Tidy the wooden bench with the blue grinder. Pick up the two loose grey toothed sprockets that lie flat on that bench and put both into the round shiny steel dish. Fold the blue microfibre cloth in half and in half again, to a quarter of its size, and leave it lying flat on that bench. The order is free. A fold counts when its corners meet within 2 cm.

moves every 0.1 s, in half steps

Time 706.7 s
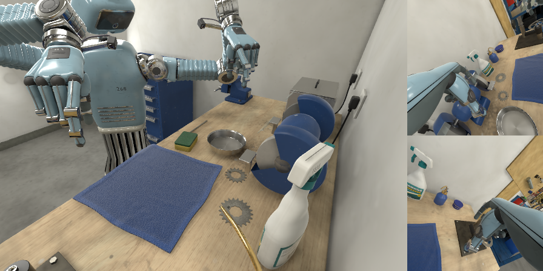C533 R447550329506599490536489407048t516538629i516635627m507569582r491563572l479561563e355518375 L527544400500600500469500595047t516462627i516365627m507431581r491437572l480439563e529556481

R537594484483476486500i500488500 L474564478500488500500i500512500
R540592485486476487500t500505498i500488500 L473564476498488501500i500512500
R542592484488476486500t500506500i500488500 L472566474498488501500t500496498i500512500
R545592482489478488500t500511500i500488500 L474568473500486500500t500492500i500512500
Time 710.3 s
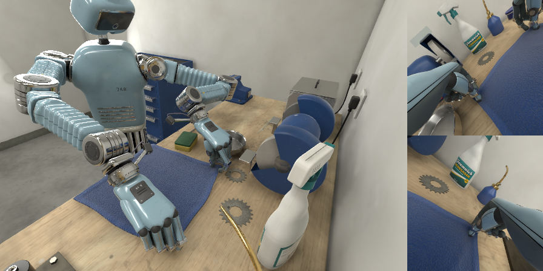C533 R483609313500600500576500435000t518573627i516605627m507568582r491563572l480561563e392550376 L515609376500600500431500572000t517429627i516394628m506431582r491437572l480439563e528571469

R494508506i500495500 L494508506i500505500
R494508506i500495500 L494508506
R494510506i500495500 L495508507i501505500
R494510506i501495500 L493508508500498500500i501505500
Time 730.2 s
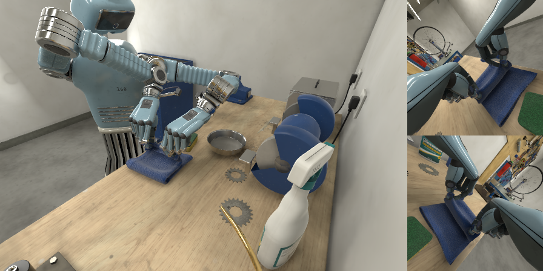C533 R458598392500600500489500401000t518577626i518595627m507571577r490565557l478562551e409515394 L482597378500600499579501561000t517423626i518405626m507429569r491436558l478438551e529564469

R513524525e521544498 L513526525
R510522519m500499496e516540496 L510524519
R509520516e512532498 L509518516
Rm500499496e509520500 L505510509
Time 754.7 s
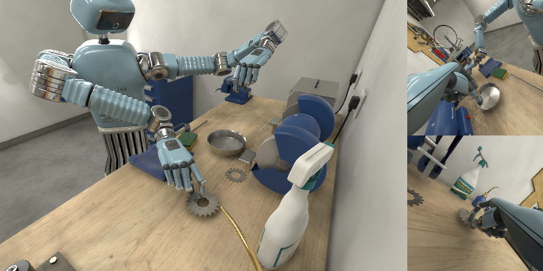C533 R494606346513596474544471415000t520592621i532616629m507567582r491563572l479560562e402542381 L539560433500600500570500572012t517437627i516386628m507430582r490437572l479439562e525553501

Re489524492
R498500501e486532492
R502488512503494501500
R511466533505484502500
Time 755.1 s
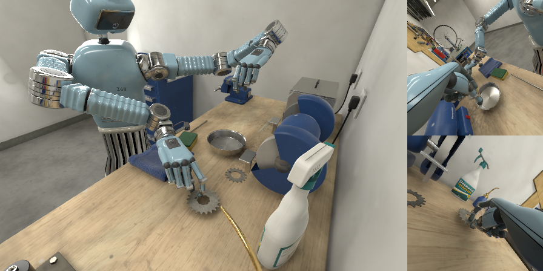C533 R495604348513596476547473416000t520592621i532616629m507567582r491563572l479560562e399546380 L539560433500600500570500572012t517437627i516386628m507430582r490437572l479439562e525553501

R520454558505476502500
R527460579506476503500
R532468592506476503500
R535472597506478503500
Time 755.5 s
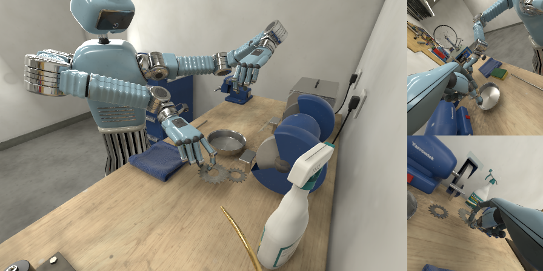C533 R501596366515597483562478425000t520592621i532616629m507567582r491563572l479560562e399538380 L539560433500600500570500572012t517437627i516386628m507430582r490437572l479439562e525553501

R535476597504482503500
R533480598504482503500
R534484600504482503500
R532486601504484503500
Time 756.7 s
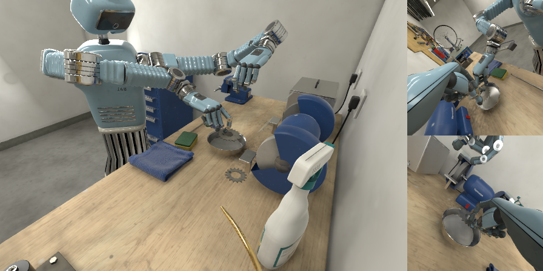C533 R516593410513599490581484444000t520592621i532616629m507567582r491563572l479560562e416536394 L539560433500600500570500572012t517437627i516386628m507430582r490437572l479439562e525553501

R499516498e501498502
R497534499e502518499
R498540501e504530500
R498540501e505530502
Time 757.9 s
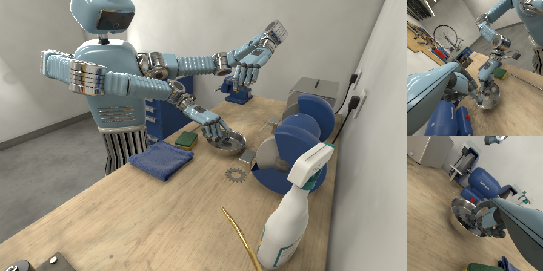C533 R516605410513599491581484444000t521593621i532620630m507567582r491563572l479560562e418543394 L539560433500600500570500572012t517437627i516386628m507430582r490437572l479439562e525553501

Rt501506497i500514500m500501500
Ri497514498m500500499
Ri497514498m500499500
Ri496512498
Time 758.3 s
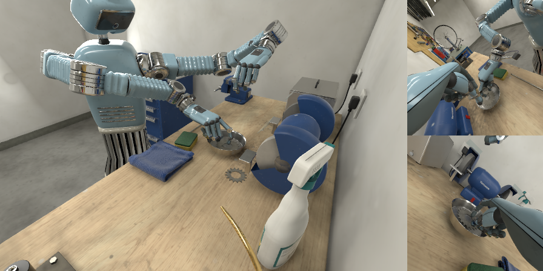C533 R516605410513599491581484444000t522598619i529639628m507568582r491563572l479560562e418543394 L539560433500600500570500572012t517437627i516386628m507430582r490437572l479439562e525553501

Ri496508500
Ri497504500
Ri498502500
hold
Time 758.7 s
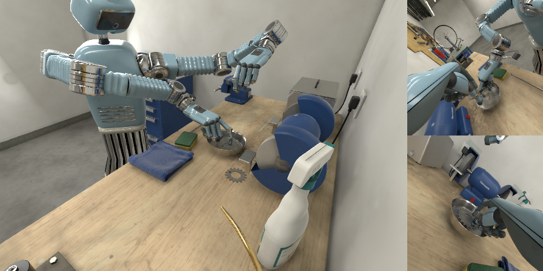C533 R516605410513599491581484444000t522598619i526645628m507568582r491563572l479560562e418543394 L539560433500600500570500572012t517437627i516386628m507430582r490437572l479439562e525553501

hold
R497470495499502498500e498470501
R495442487e494438501
R488442465498504496500e485428497
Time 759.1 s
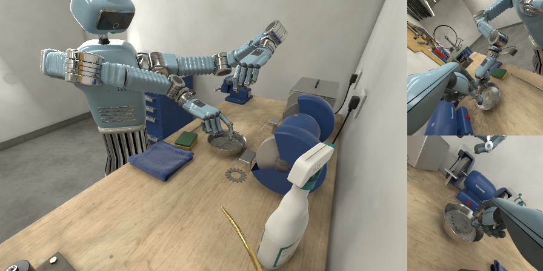C533 R515597408514598490581482443000t522598619i525645628m507567582r491563572l479560562e417537395 L539560433500600500570500572012t517437627i516386628m507430582r490437572l479439562e525553501

R485458442496508493500e479446491
R487484425493510492500
R489510422493510492500
R498528424493510492500
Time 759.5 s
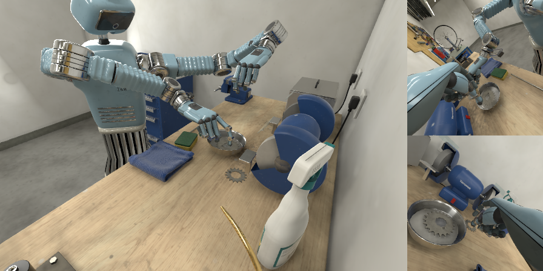C533 R513595391519597484575475438000t522598619i525645628m507567582r491563572l479560562e412531391 L539560433500600500570500572012t517437627i516386628m507430582r490437572l479439562e525553501

R506540431493510492500
R514546442494506494500e503554494
R518546454495504496500e502568495
R518538465e500570496
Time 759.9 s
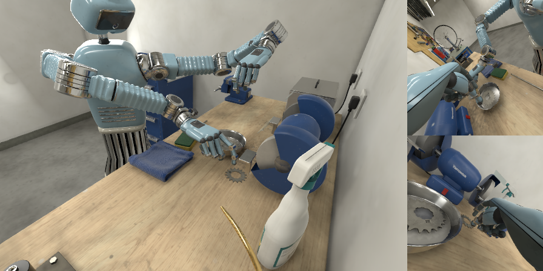C533 R516605379522596480571471436000t522598619i525645628m507567582r491563572l479560562e412543389 L539560433500600500570500572012t517437627i516386628m507430582r490437572l479439562e525553501

R517526477498502496500
R512512489
hold
R498500501
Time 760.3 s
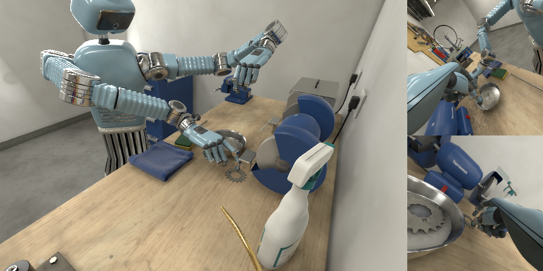C533 R519608377523595479570469436000t522598619i525645628m507567582r491563572l479560562e413549390 L539560433500600500570500572012t517437627i516386628m507430582r490437572l479439562e525553501

hold
hold
R500508500
R502518499
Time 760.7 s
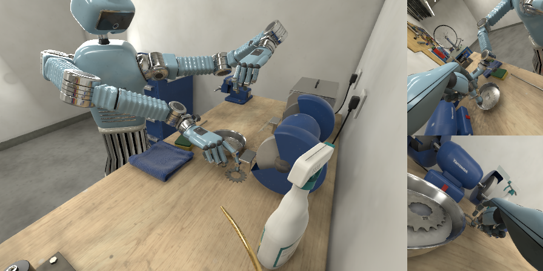C533 R519609376523595479570469436000t522598619i525645628m507567582r491563572l479560562e413550390 L539560433500600500570500572012t517437627i516386628m507430582r490437572l479439562e525553501

R503520496
R504518495
R505512497
R505510497t500501500
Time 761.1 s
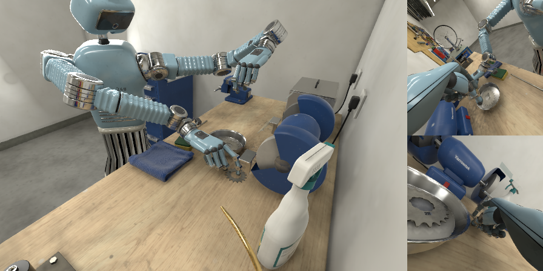C533 R520612376523595479570469436000t522599618i525645628m507567582r491563572l479560562e414552391 L539560433500600500570500572012t517437627i516386628m507430582r490437572l479439562e525553501

R503510496
hold
hold
hold
Ri500490501
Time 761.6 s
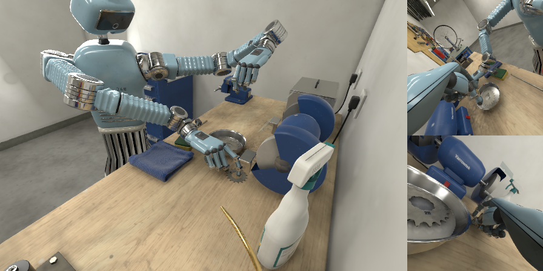C533 R520612375523595479570469436000t522602617i525645628m507567582r491563572l480560562e414553391 L539560433500600500570500572012t517437627i516386628m507430582r490437572l479439562e525553501

Ri502486503
Ri504486502
Ri503486501
Rt499499501i502486501
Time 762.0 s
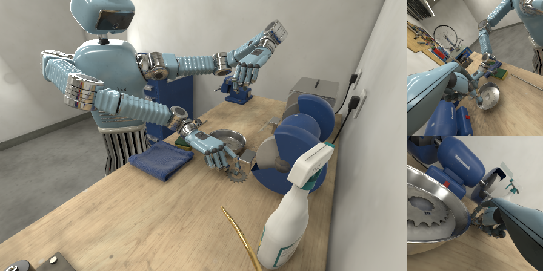C533 R520612375524595479570468436000t522601617i529631629m507567582r491563572l479560562e414553391 L539560433500600500570500572012t517437627i516386628m507430582r490437572l479439562e525553501

Rt500501499i502486500
R499508503t500502499i501486500
Ri500486500
hold
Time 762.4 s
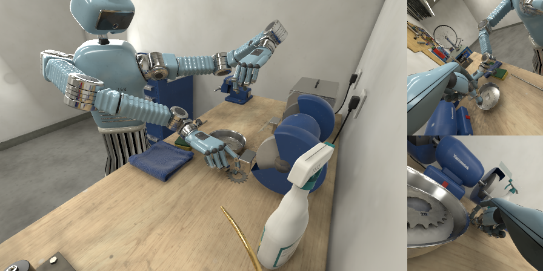C533 R520612374524595478569468436000t522602616i532624629m507567582r491563572l479560562e414553391 L539560433500600500570500572012t517437627i516386628m507430582r490437572l479439562e525553501

hold
hold
R496512509
R492512511
hold
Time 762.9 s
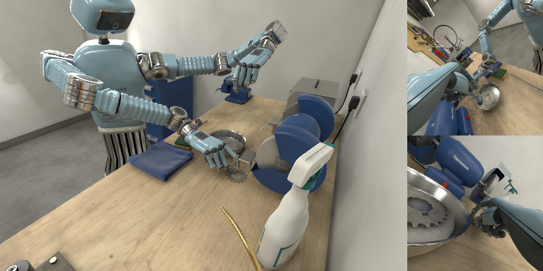C533 R520612375525594478569467436000t522603616i533623629m507567582r491563572l479560562e414553391 L539560433500600500570500572012t517437627i516386628m507430582r490437572l479439562e525553501

hold
R497512506
hold
Rt499494503
hold
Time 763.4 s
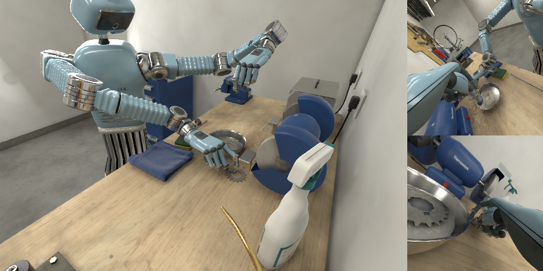C533 R520612375525594478569467436000t522600618i533623629m507567582r491563572l479560562e414553391 L539560433500600500570500572012t517437627i516386628m507430582r490437572l479439562e525553501

Rt499493504
Rt499494503
Rt498492504
Rt498491504
Rt497488505
Rt497486506i498492500
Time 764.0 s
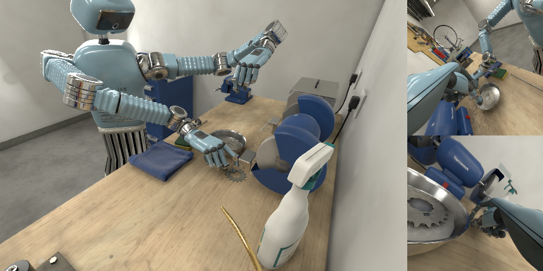C533 R520611375525594478569467436000t521597619i532620629m507566582r491563572l479560562e414553391 L539560433500600500570500572012t517437627i516386628m507430582r490437572l479439562e525553501

Rt497485507i498491500
Ri499491499
R496516505
hold
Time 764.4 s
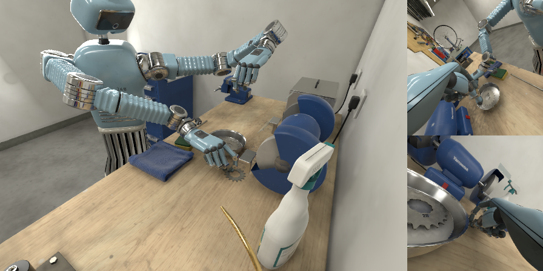C533 R520611375525595479569467436000t521594621i532613629m507566582r491563572l479560562e414552391 L539560434500600500570500572012t517437627i516386628m507430582r490437572l479439562e525553501

hold
Ri499495499
R496518505499498503500i499493499
R496516505498498501500i498492499
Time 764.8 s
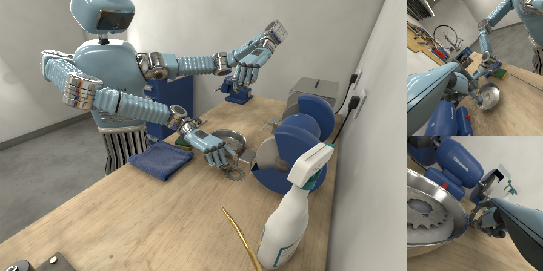C533 R520611375525594478569467436000t521594621i532611628m507566582r491563572l479560562e414552390 L539560433500600500570500572012t517437627i516386628m507430582r490437572l479439562e525553501

R496514505497498499500i498491498
R496512505i498491498
R496510505500500500500i498492498
R496508505i498491498
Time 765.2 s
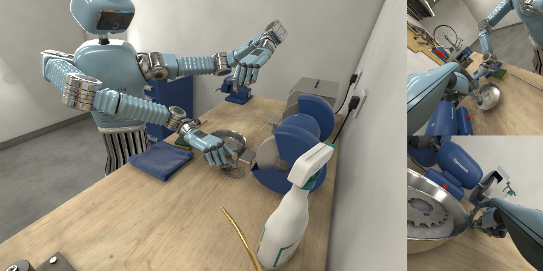C533 R520610375527593476569464437000t520592622i532608628m507566582r491563572l479560562e413553390 L539560433500600500570500572012t517437627i516386628m507430582r490437572l479439562e525553501

R497506504t498490504
R497504504i497491498
R497500504t499492503i497492498
R497494504i497492498
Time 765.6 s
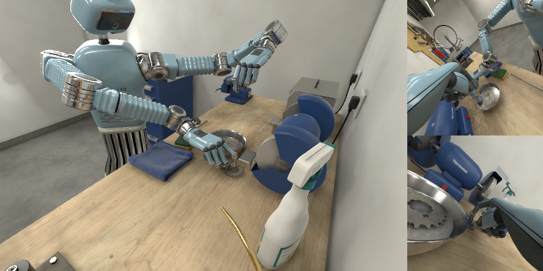C533 R520609376527593476569465437000t520588624i532604627m507566582r491563572l479560562e413552390 L539560433500600500570500572012t517437627i516386628m507430582r490437572l479439562e525553501

R496490502t499496502i498493498
R498486501t498497501i498493498
R500486500t498495502
Rt498492503i499496499
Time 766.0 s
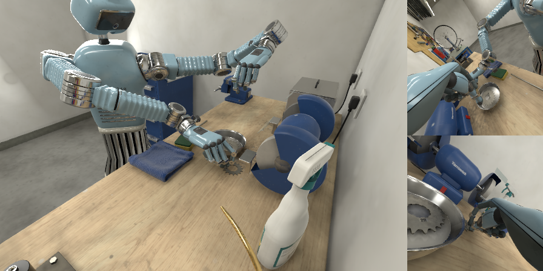C533 R519607376526594477569465437000t520585625i529596625m507566582r491563572l479560562e413550390 L539560433500600500570500572012t517437627i516386628m507430582r490437572l479439562e525553501

hold
hold
Rt498497501
Rt501514494i502512503
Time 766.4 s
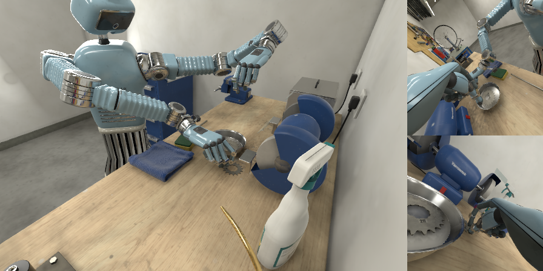C533 R520607376526594477569465437000t519579627i529594625m507566583r491563572l479560562e413550390 L539560433500600500570500572012t517437627i516386628m507430582r490437572l479439562e525553501

Rt501514494
Rt501512495i502513503
Ri501513502
Ri500513501
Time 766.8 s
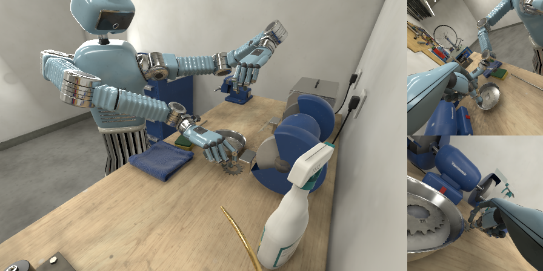C533 R520607376526594477569465437000t521592622i531612629m507568582r491563572l479560562e413550390 L539560433500600500570500572012t517437627i516386628m507430582r490437572l479439562e525553501

Ri499514501
Rt499501499i498514500
Ri498514499
Rt499500500i497514498
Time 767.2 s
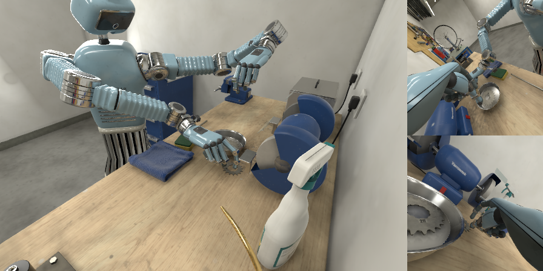C533 R520607376526594477569465437000t521592621i529630629m507568582r491563572l479560562e413550390 L539560433500600500570500572012t517437627i516386628m507430582r490437572l479439562e525553501

Rt499499501i496513498
Ri496510499
Rt499501500i497507500
Rt499502499i499505500
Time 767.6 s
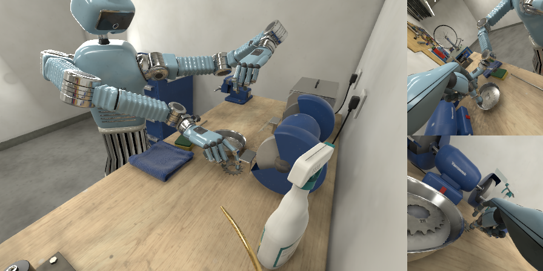C533 R520607376526594477569465437000t521591622i525643628m507568582r491563572l479560562e413550390 L539560433500600500570500572012t517437627i516386628m507430582r490437572l479439562e525553501

R495496507501496502500
R490490519503488505500
R488494525506484506500
R489508522506488506500
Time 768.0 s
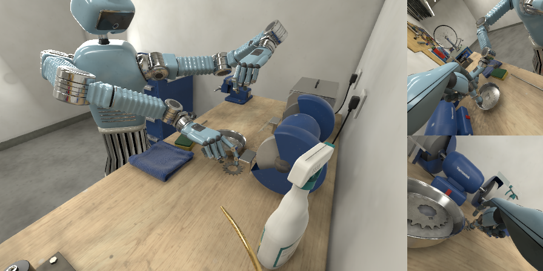C533 R518606380525595481575469442000t521592622i525645627m507568582r491563572l479560562e411547388 L539560433500600500570500572012t517437627i516386628m507430582r490437572l479439562e525553501

R493518513503492505500
R498522505501496502500t499500500
R502518499e497528499
R502516499e497532499
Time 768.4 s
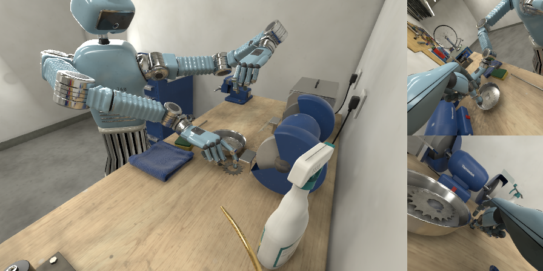C533 R518610381524596483577471444000t521592622i525645627m507568582r491563572l479560562e410550387 L539560433500600500570500572012t517437627i516386628m507430582r490437572l479439562e525553501

R500512500t499499500e497522499
R501512497t499497501
hold
hold
Ri500493500
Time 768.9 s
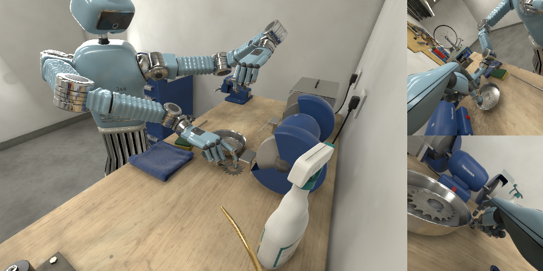C533 R518610381524595483577470444000t521592621i525645627m507568582r491563572l479560562e409552387 L539560434500600500570500572012t517437627i516386628m507430582r490437572l479439562e525553501

Ri501486502
Ri504486502
Ri504486501
Ri502486501
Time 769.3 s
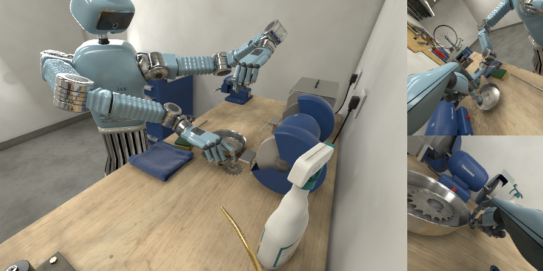C533 R518610381524595483577470444000t521592621i528629629m507568582r491563572l479560562e409552387 L539560434500600500570500572012t517437627i516386628m507430582r490437572l479439562e525553501

Ri500487500
Ri498487499
Ri498487498
Ri498487498
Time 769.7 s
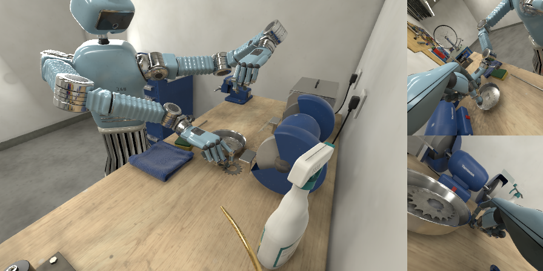C533 R518610381524595483577470444000t521593621i527612628m507567583r491563572l479560562e409552387 L539560433500600500570500572012t517437627i516386628m507430582r490437572l479439562e525553501

R500510500i498488498
Ri498488497
Ri498488497
hold
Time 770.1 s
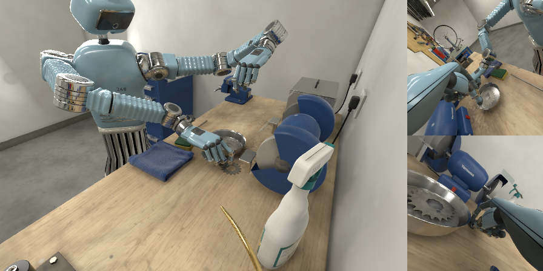C533 R518610381524595483577470444000t521592622i527609628m507566583r491563572l479560562e409552387 L539560433500600500570500572012t517437627i516386628m507430582r490437572l479439562e525553501

Rt499498501
Rt499496502
Rt501508496
hold
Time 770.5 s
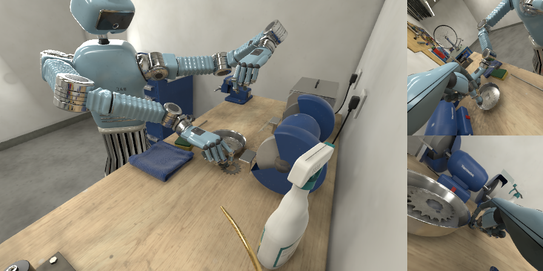C533 R518610381524595483577470444000t521591622i527609628m507567583r491563572l479560562e409552387 L539560433500600500570500572012t517437627i516386628m507430582r490437572l479439562e525553501

hold
hold
Rt500506497
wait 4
R500508500
R500504500
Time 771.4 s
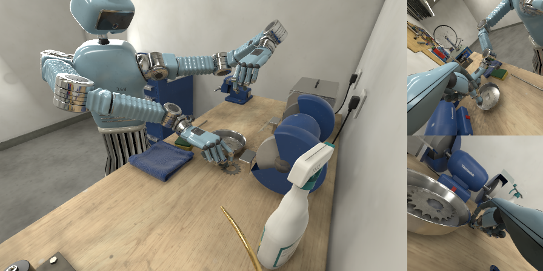C533 R518610381524595483577470444000t521593621i527610628m507567583r491563572l479560562e409552387 L539560433500600500570500572012t517437627i516386628m507430582r490437572l479439562e525553501

R500500500
R500496500
R498488501
R498482501
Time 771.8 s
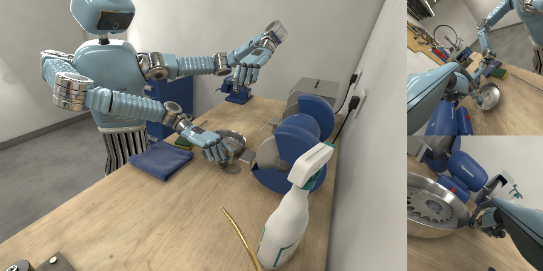C533 R518609381524596483577471444000t521592622i527609628m507567583r491563572l479560562e409551387 L539560433500600500570500572012t517437627i516386628m507430582r490437572l479439562e525553501

R500480500
R500480500
R498486501
hold
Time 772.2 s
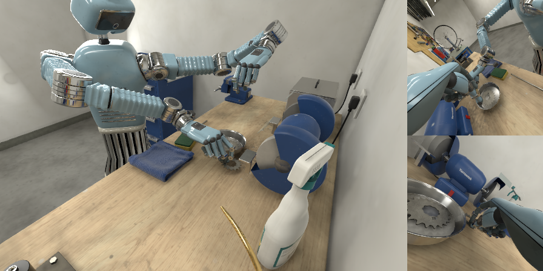C533 R518605381524596483577471444000t521592622i527609628m507567583r491563572l479560562e409548386 L539560433500600500570500572012t517437627i516386628m507430582r490437572l479439562e525553501

hold
hold
Re496510497
Re494524497
Re491534496
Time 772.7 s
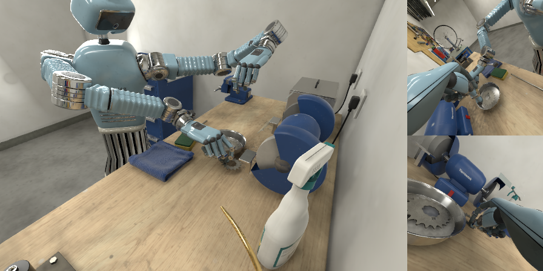C533 R518605381523596483577471444000t521592622i527609628m507567583r491563572l479560562e408551386 L539560433500600500570500572012t517437627i516386628m507430582r490437572l479439562e525553501

R500486500e493522495
R500460500e494490494
R500442509501500502500e499464498
R501440531502500504500
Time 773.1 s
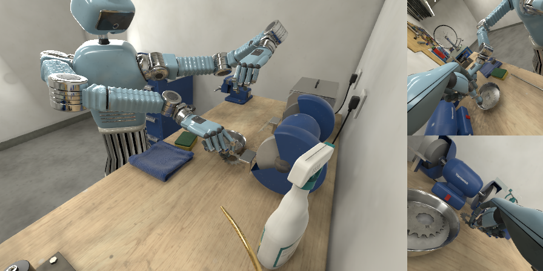C533 R518598382523596483577471444000t521592622i527609628m507567583r491563572l479560562e407550385 L539560433500600500570500572012t517437627i516386628m507430582r490437572l479439562e525553501

R503452551503500505500
R504470566505500504500
R503484573505500504500e530464527
R502496572502500504500e531478528
